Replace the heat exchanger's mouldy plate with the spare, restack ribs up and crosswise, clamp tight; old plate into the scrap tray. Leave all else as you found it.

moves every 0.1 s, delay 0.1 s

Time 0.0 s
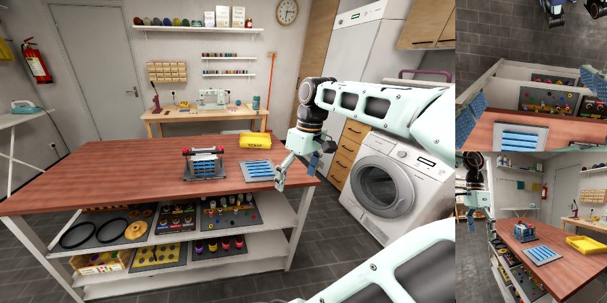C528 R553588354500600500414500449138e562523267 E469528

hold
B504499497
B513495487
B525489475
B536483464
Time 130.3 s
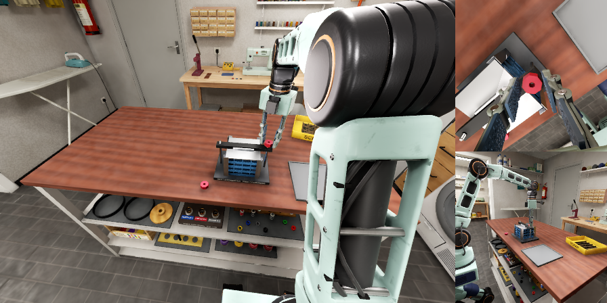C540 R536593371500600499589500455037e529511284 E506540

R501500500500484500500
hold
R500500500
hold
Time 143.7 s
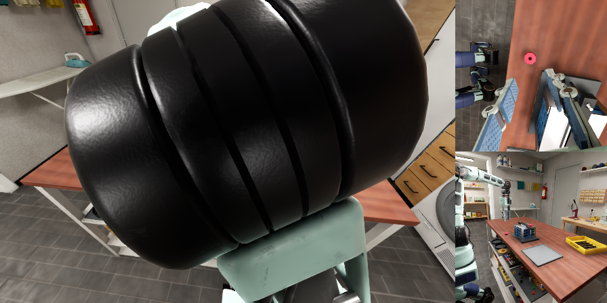C540 R477592347501600500457500591047e499512263 E506540

R498536500500449501500
R500537500500450500500
R500536500500452500500
R500531500500459500500
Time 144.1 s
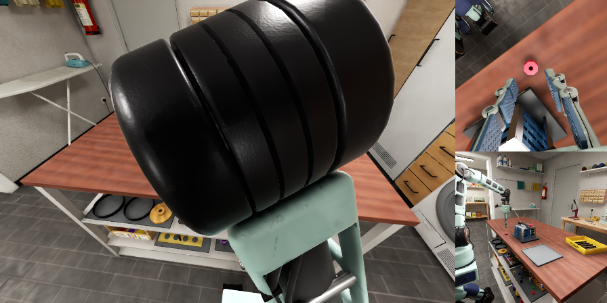C540 R476610347501600499404501528047e500512267 E506540

R500522500500470500500
R500512500501482501500
R500505500
R500500500500499500500
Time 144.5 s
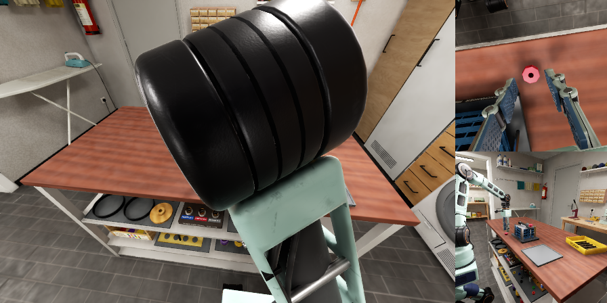C540 R476616347500600500400500498047e500513269 E506540

R500500500
hold
R500506499
R500516499500501500500
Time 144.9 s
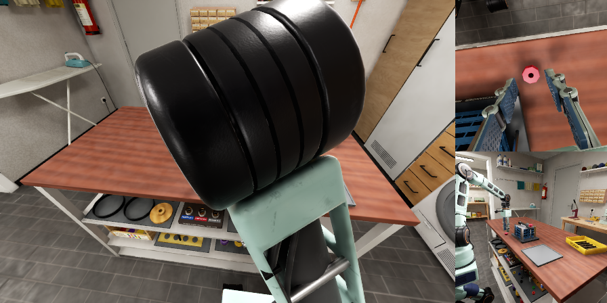C540 R476616347500600500400500498047e500513269 E506540

R501521499
R501519500500501500474
R500512500e493503501
hold
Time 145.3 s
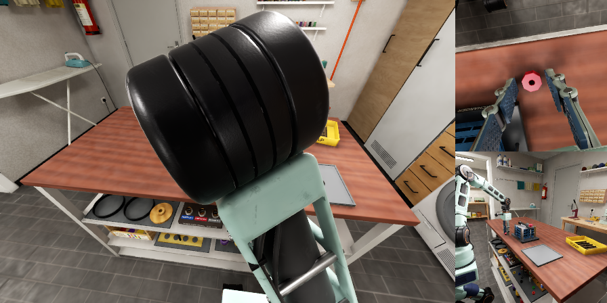C540 R476624346500600499400500499047e498514271 E506540

hold
hold
hold
R500500500
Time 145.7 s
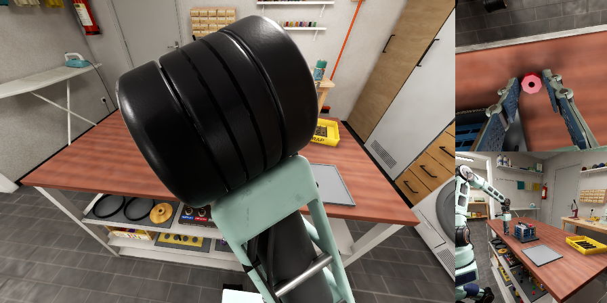C540 R476625346500600499400500499034e497515271 E506540

hold
hold
R500493500500498500500
R500481500500495500500
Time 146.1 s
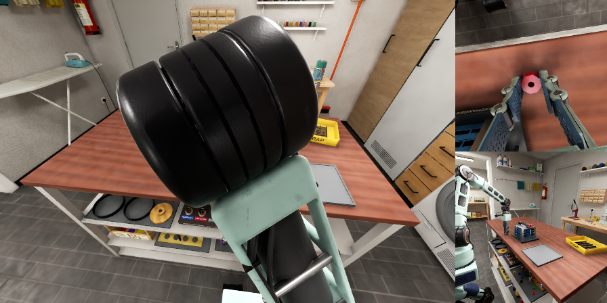C540 R476625346500600499400500499029e497515271 E506540

R500472500500482500500
R500468500500466500500
R500465500500455500500
R500463499500451500500
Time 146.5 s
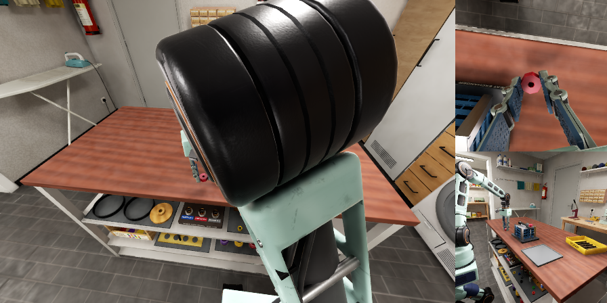C540 R476612346500600500407500463029e503512269 E506540

R501464499500450500500
R500464500500449500500e511496497
R501466502500449500500
R502469505500449500500
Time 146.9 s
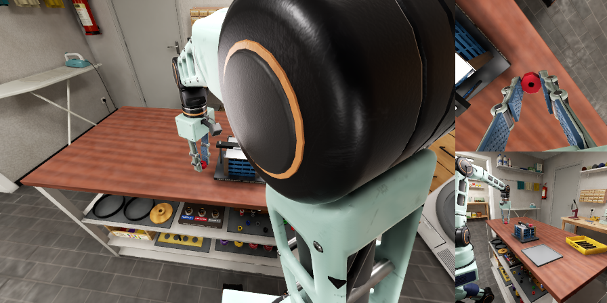C540 R476596346500600500459500409029e510509267 E506540

R505476511500449500500
R508483517500449500500
R511491523500449500500
R514497528501449500500
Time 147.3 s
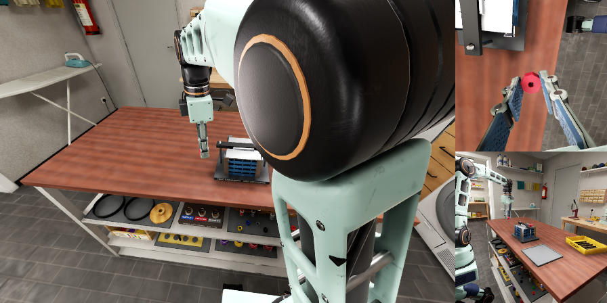C540 R479586353500600499543499410029e512510272 E506540

R515500531501449500500e495509522
R515500532501449500500e495510524
R515500532501450500500e498510525
R515500530501452500500
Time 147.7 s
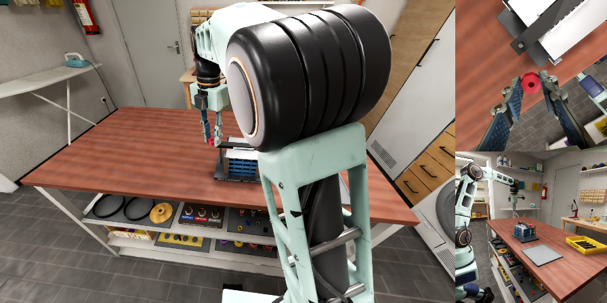C540 R486586367500600499593500464029e511514283 E506540

R513500525501459500500
R509500518501469500500
R505500511501482500500e509504511
R502500504500493500500
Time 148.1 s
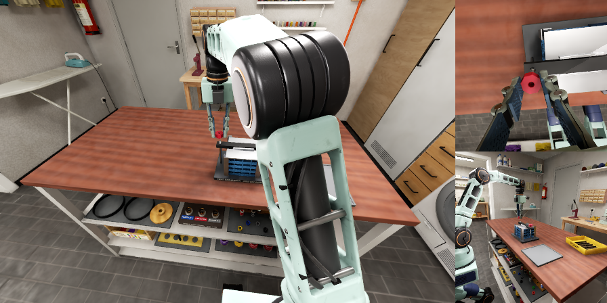C540 R490586375500600499600500509029e512517290 E506540

hold
hold
R500501500
R500507500
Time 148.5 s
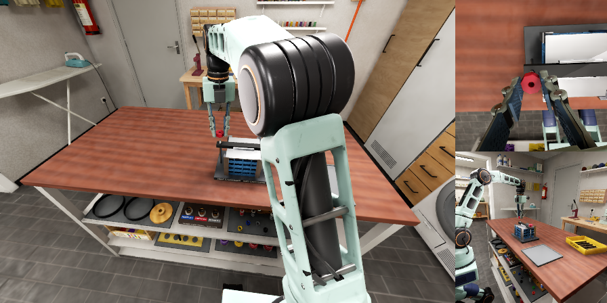C540 R490586376500600499599500512029e514517291 E506540

R501513500
R500513500
R500510499
R500508499
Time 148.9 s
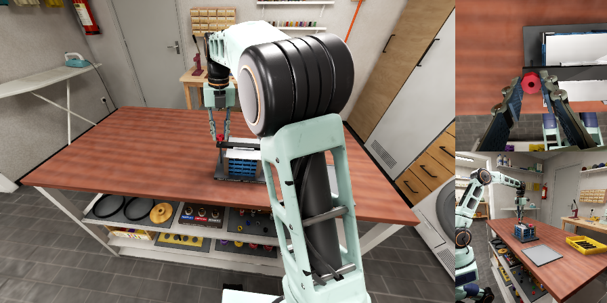C540 R490591375500600499599500512029e514517291 E506540

R500507499500501500500
R500505500500507500500
R500502500500516500500
R500502500500529500500
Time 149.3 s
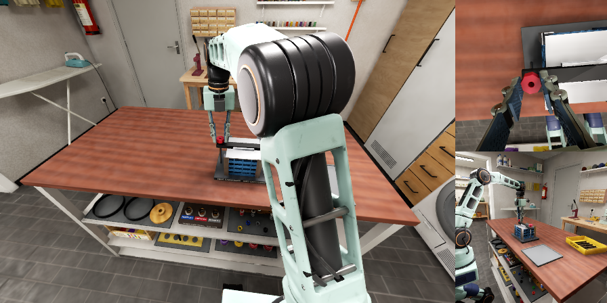C540 R490593376500600500600500505029e514517291 E506540

R500502500499540500500
R500502500499550500500
R500502499500557500500
R500502499499559500500e489501498
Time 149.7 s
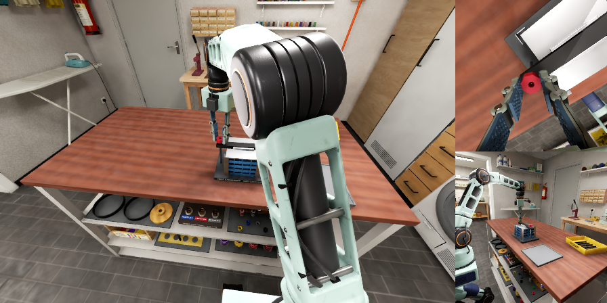C540 R491593376500600500576500435029e511517290 E506540

R499502500499560501500
R499502500500560501500
R499502500500560501500
R499502500500560501500e488504498
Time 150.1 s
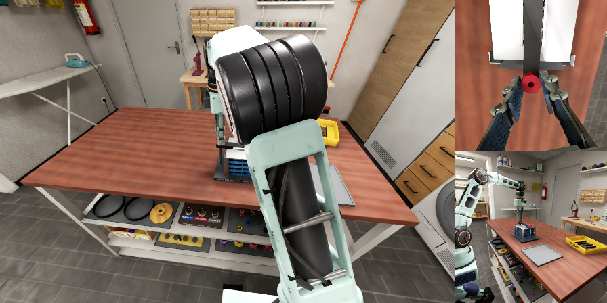C540 R491593375501600500509500400029e508518289 E506540

R499502500500561501500
R499502500500560501500
R499502500500560501500
R499502500500560500500e486505499
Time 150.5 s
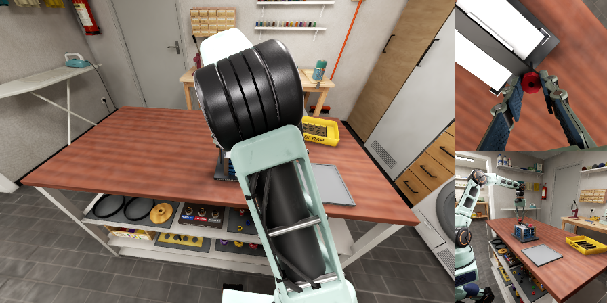C540 R491593375501600500427500431029e503519289 E506540

R499502500500559501500
R499502500500560501500
R499502500500561500500e485508499
R499502500500561500500
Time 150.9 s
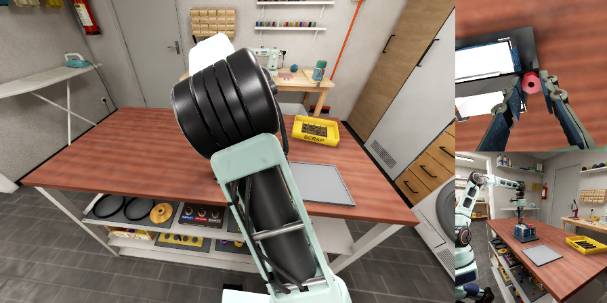C540 R490593375501600500401501513029e498521288 E506540

R500502500500560500500
R500502500500559500500e485508500
R500502500500560500500
R500502500500560500500
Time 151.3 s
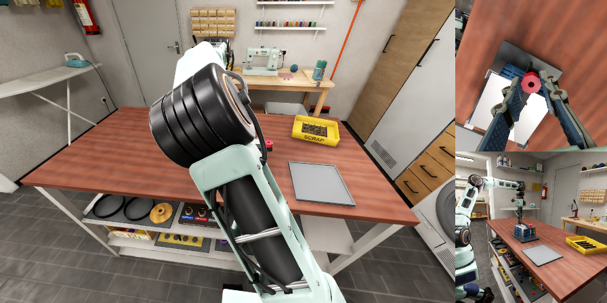C540 R491593375500600499458501591029e490526288 E506540

R500502499500560500500e484512500
R500502499500560500500
R500502499500559500500
R500502499500560500500
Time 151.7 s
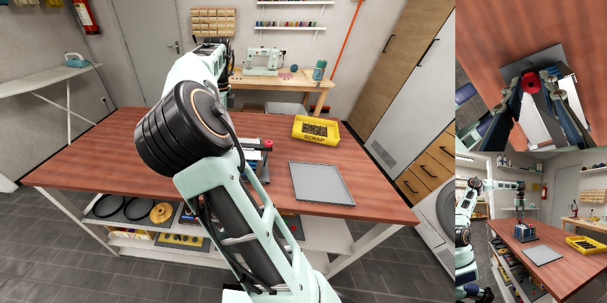C540 R490593375500600499535501594029e486529288 E506540

R500502499500560500500e484514502
R499502499500560500500
R499502499500556500500
R499502499500535500500
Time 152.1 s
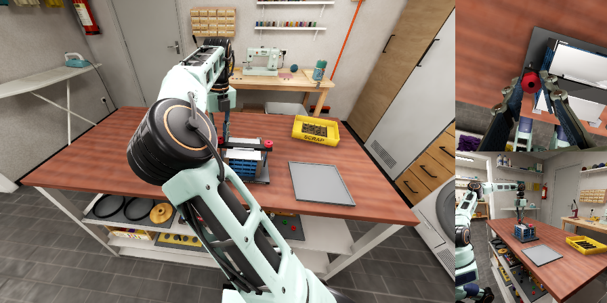C540 R490593376500600500595500533029e480535289 E506540

hold
hold
R499502499500501500500
hold
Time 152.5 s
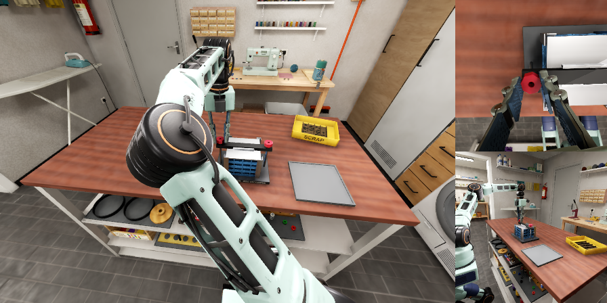C540 R490593376500600500599500513029e478536290 E506540

hold
R500500500
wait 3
R500500500500500500510
R500500500500500500509
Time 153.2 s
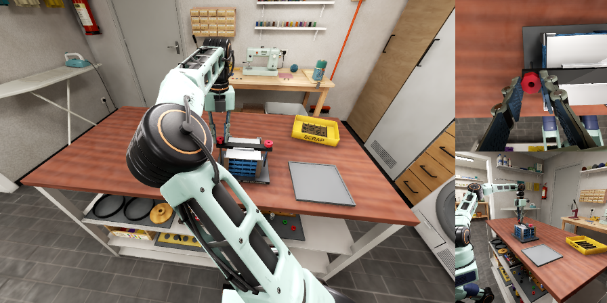C540 R491593376500600500599500512029e478536290 E506540

hold
hold
R500500500500498500500
R499501499500480500500
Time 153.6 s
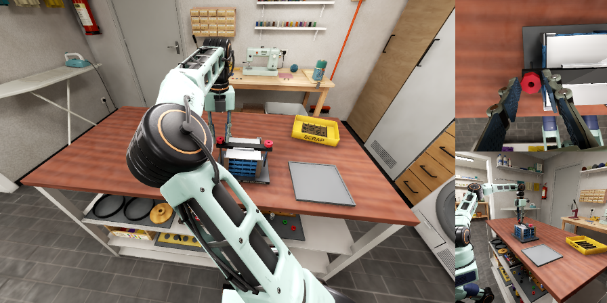C540 R491593376500600500599500512038e478536290 E506540

R499502499500456500500
R500501499500444500500
R500500500500441500500e512488498
R500499500500440500500
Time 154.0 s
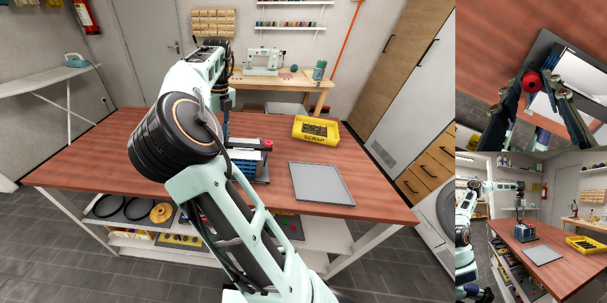C540 R490594375500600499563500578038e483531289 E506540

R500500500500441500500
R500499500500441501500e513490499
R500499500500440500500
R500500501501441500500
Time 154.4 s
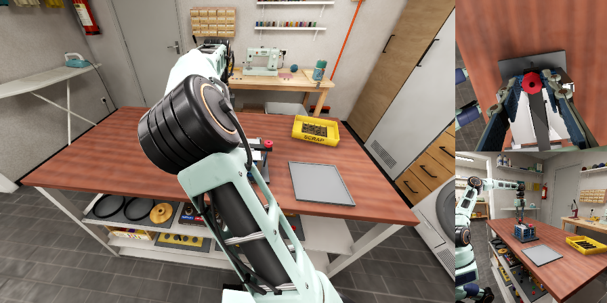C540 R490593375500600499489501599038e487528288 E506540

R500500500500441500500
R501499500500440500500e513492501
R500499500500440500500
R500500500500441500500
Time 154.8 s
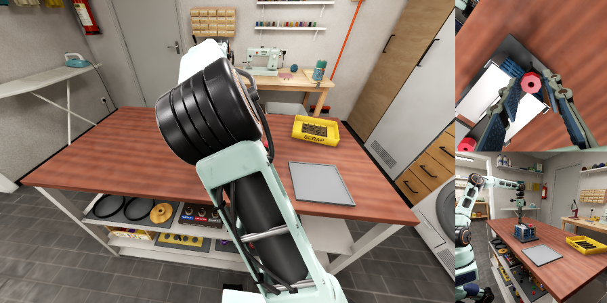C540 R490593375500600499415501553038e494524288 E506540

R500500501500441500500
R500499500500442500500e511495501
R500499500500441500500
R500500500500441500500
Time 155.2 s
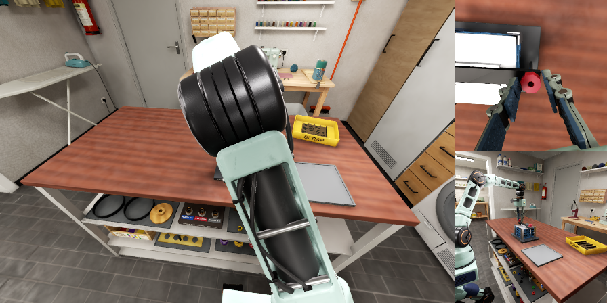C540 R490593375501600499410500457038e501520289 E506540

R500500501500440501500
R500500500500441501500e510497501
R500499500500441500500
R500500500500441499500
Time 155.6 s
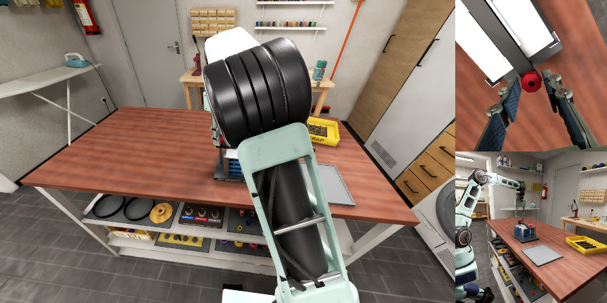C540 R490593375500600499467499406038e505519289 E506540

R500500500501441500500
R500499500501441501500
R500499500500441500500e507498502
R500500500500441499500
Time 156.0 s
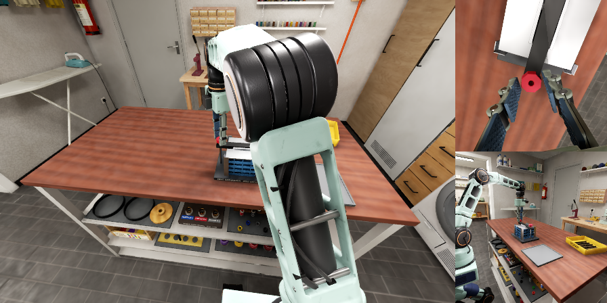C540 R490593376500600500553500415038e510517290 E506540

R500500500500441500500
R501499500500441500500
R500500500500442500483
R499500500500460500500
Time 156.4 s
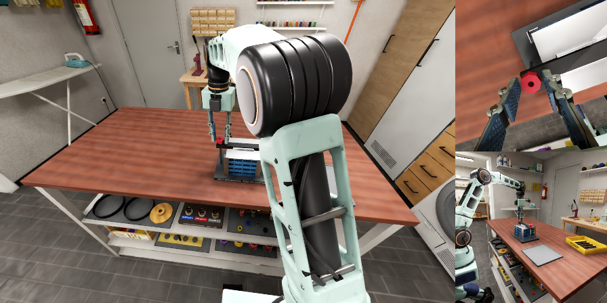C540 R490593375500600499599500488038e513517291 E506540

R500500500500485501500
hold
R500500500500502500500
R500500500500521500500e493501498
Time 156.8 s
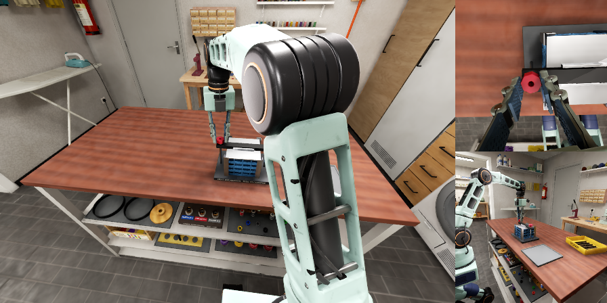C540 R490593375500600499599500512029e515517292 E506540

R500500500500544500500
R500500500500556500500
R500500500500559500500
R499500500500559500500
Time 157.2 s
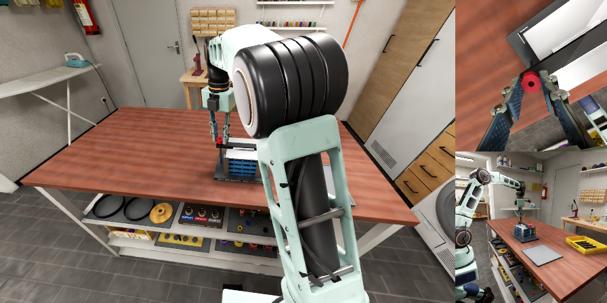C540 R490593375500600499586500449029e512517291 E506540

R499500500500559500500e489502497
R499500501500559500500
R499500501500560500500
R500500501500560500500
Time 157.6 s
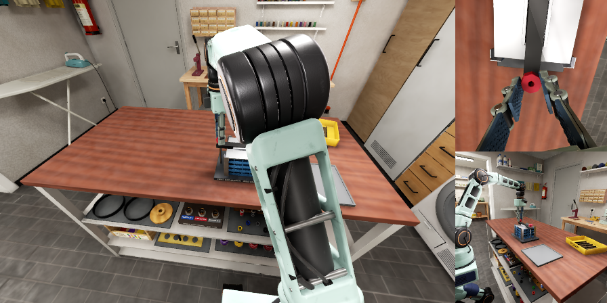C540 R490593375500600500514500401029e508518290 E506540

R500500501500559500500e488504498
R500500501500559500500
R499500501500560500500
R500500501500559500500
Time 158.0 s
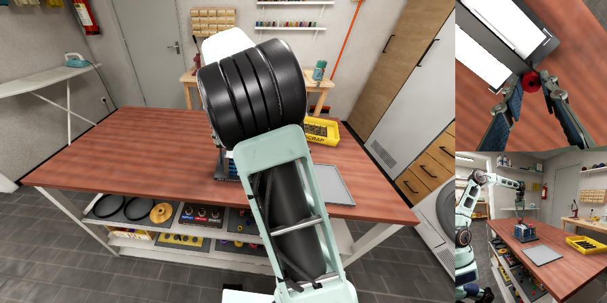C540 R491593375500600500431500427029e504519289 E506540

R500500501500559500500e486506499
R500500501500559500500
R500500501500559500500
R500500501500560500500
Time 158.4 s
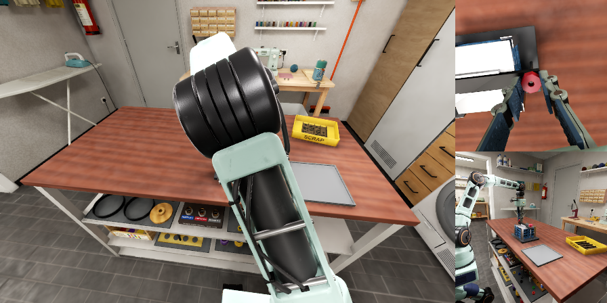C540 R491593375501600500400501508029e498521288 E506540

R500500501500560500500e485508500
R500500501500559500500
R500500501500560500500
R500500501500559500500e485510501
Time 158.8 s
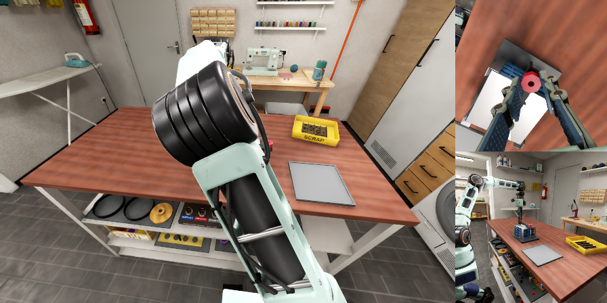C540 R491593375500600499444501583029e493524288 E506540

R500500501500559500500
R500500501500559500500
R500501501500559500500e486512502
R500501501500560500500
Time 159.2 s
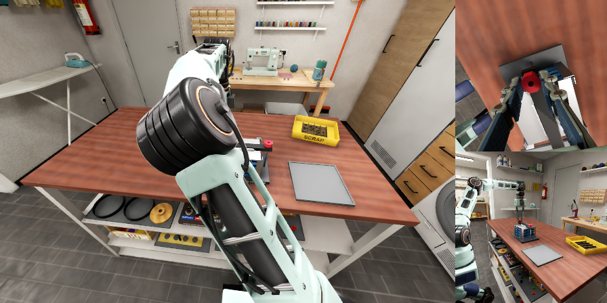C540 R490593375500600499530501595029e487528288 E506540

R500501501500560500500
R500501501500560500500e486515504
R500501501500558500500
R500501501500539500500
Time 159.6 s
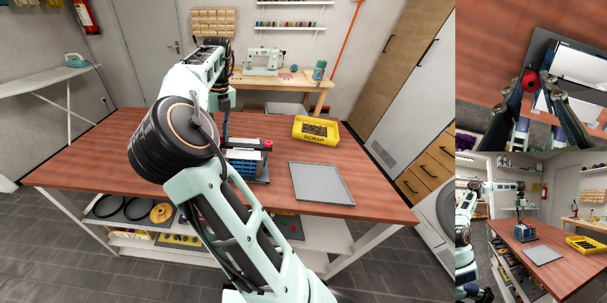C540 R491593376500600500593500536029e481534289 E506540

R500501501500516500500
hold
hold
R500501501500499500510
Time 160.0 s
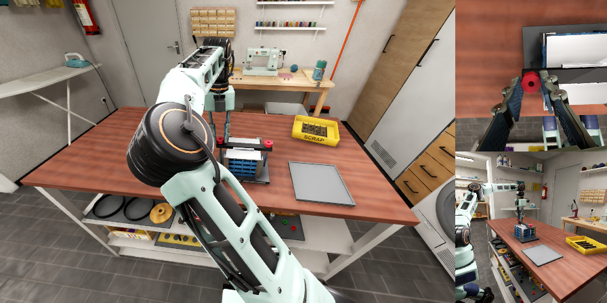C540 R491593376500600500599500512029e479536290 E506540

R500501501500499500508
hold
hold
R500500499500491500500
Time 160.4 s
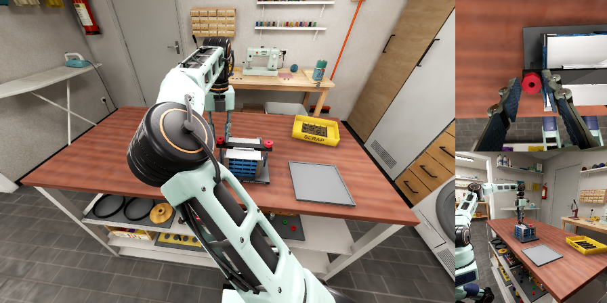C540 R490593376500600500599500512037e479536290 E506540

R500500499500468500500
R500500500500448500500e510490498
R501499501500442500500
R500500500500441500500
